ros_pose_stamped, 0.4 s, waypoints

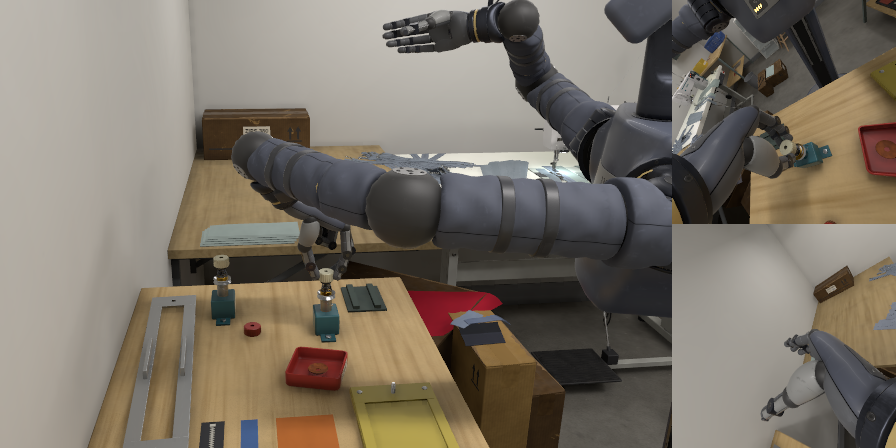R 463 -292 461, 91 37 -17, 37 -93 -4, 96, tips 15 -12 123, 21 106 124, 4 106 125, -13 107 122, -28 104 102. L 534 52 106, 0 -1 -100, 89 46 -1, 17, tips 15 -30 124, 24 -62 126, 5 -62 125, -10 -42 56, -22 -42 51. Base. Camera 345 1055 545, 16 -93 -33, -98 -17 1
right_pose: {position: {x: 0.4627, y: -0.2917, z: 0.4615}, orientation: {x: -0.755, y: -0.129, z: -0.629, w: 0.136}}
right_gripper: {position: 0.0960}
right_thumb: {thumb_x: 0.0149, thumb_y: -0.0120, thumb_z: 0.1231}
right_index: {index_x: 0.0211, index_y: 0.1056, index_z: 0.1242}
right_middle: {middle_x: 0.0039, middle_y: 0.1063, middle_z: 0.1253}
right_ring: {ring_x: -0.0125, ring_y: 0.1067, ring_z: 0.1216}
right_little: {little_x: -0.0282, little_y: 0.1044, little_z: 0.1022}
left_pose: {position: {x: 0.5337, y: 0.0520, z: 0.1057}, orientation: {x: 0.519, y: 0.855, z: -0.006, w: 0.002}}
left_gripper: {position: 0.0171}
left_thumb: {thumb_x: 0.0146, thumb_y: -0.0302, thumb_z: 0.1242}
left_index: {index_x: 0.0239, index_y: -0.0620, index_z: 0.1257}
left_middle: {middle_x: 0.0054, middle_y: -0.0625, middle_z: 0.1247}
left_ring: {ring_x: -0.0100, ring_y: -0.0423, ring_z: 0.0561}
left_little: {little_x: -0.0218, little_y: -0.0418, little_z: 0.0507}
base: {forward: 0.0000, left: 0.0000, turn_left: 0.000}

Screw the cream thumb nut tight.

right_pose: {position: {x: 0.4624, y: -0.2919, z: 0.4616}, orientation: {x: -0.754, y: -0.129, z: -0.629, w: 0.137}}
left_pose: {position: {x: 0.5339, y: 0.0512, z: 0.1060}, orientation: {x: 0.630, y: 0.776, z: -0.001, w: -0.001}}
left_gripper: {position: 0.0026}
left_thumb: {thumb_x: 0.0170, thumb_y: -0.0518, thumb_z: 0.1167}
left_index: {index_x: 0.0218, index_y: -0.0511, index_z: 0.1220}
left_middle: {middle_x: 0.0054, middle_y: -0.0540, middle_z: 0.1212}
left_ring: {ring_x: -0.0105, ring_y: -0.0419, ring_z: 0.0567}
left_little: {little_x: -0.0211, little_y: -0.0410, little_z: 0.0514}
base: {forward: -0.0001, left: 0.0000, turn_left: -0.001}
